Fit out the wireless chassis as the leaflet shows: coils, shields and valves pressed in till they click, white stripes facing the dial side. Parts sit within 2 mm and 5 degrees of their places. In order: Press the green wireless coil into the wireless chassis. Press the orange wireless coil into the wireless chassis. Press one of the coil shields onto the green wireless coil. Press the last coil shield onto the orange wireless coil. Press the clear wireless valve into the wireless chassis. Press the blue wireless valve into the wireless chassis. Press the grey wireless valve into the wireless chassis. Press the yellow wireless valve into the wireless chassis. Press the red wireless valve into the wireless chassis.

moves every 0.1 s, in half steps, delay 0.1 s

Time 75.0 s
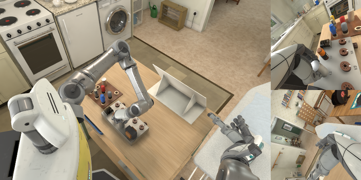C551 R575630326484510598589544510104t509490633i525612635m507613635r489613631e544677218 L481754395500600501598500481029t515472633i527426635m507426634r489453560e477659450

L500496500t505460483m499520493
L500494500t505460483
Lt505460483
Lt505460483m500520492
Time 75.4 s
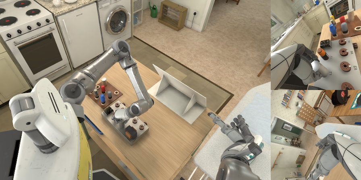C551 R575630327484510598589544510104t509490633i525612635m507613635r489613631e544677218 L481753396500600501598500481029t515471633i527426635m506426634r489453560e477659450

Lt504460483
Lt504460483
L501498498t502479494i498511498m500511497
L501502498t500499500i500500501m500501500
L500502500t500501500i500499500m500499500
L500502500501500498500
Lt500500499i500500499
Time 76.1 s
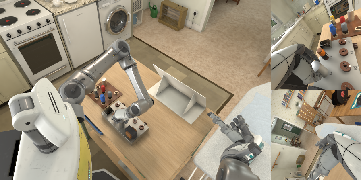C551 R575630327484510598589544510104t509490633i525612635m507613635r489613631e544677218 L481753396500600501598500481033t515474634i527424636m506424635r489453560e477659450

Lt500501500i500499500m500499500
Lt499505500i500495500m500496500
Lt499507500i499493500m500493500r500502505
Lt499505500m501493500
L497488497i499499500m501497501r500501506
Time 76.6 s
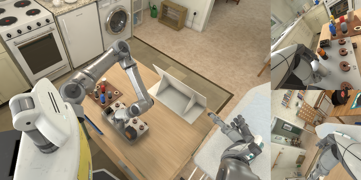C551 R575630327484510598589544510104t509490633i525612635m507613635r489613631e544677218 L481754396500600501598500481042t514478634i527419635m506420635r489454561e477659450

L497470497t500500501i499502500m501501501r500501506
L497446503m500503500
L494424511i500501500r500502504
L482430532r500501502
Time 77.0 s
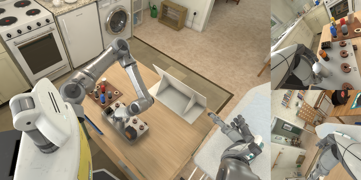C551 R575630327484510598589544510104t509490633i525612635m507613635r489613631e544677218 L481748396501600501598500481045t514480634i525419635m507418636r489456569e475655451

L468462567e424450528
L458490593e404456532
L454502605e403466523
L454506605e405468517
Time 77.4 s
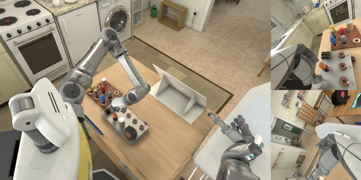C551 R575630326484510598589544510104t509490633i525612635m507613635r489613631e544677218 L476739408501600501598499481044t514480634i526419635m506419635r489457571e460644457

L455506603
L456506601
L455506603
L455506603502500501500
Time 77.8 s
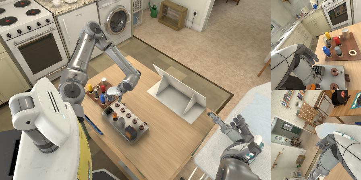C551 R575630327484510598589544510104t509490633i525612635m507613635r489613631e544677218 L466740433501600500598499481044t514480634i526419635m506419635r489457571e435636460

L455506603
L455506603
L455506603
L456504601
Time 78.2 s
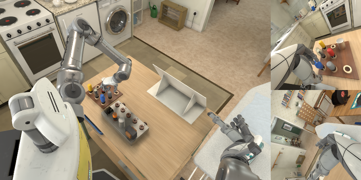C551 R575630327484510598589544510104t509490633i525612635m507613635r489613631e544677218 L458742452500600500598500481044t514480634i526419635m506419635r489457571e425633459

L456504601
L456506601
L455506603
L457510597
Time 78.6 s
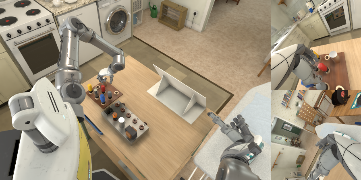C551 R575630327484510598589544510104t509490633i525612635m507613635r489613631e544677218 L448743477500600500598500481044t514480634i526419635m506419635r489457571e417631458

L463520587
L474530561
L488536528e531520509
L496530505
